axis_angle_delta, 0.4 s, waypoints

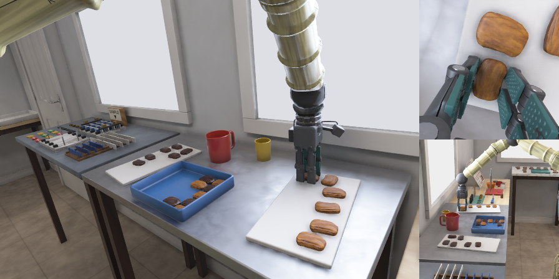R 848 -422 31, 1 0 -100, -99 -13 -1, 36. Base. Camera 193 -710 391, 67 68 -32, 68 -73 -12

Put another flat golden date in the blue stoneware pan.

position: -0.4 0.5 2.2; rotation: 0.68 -0.73 -0.11 0.1; gripper: 3.4
base: 0.0 0.0 0.0
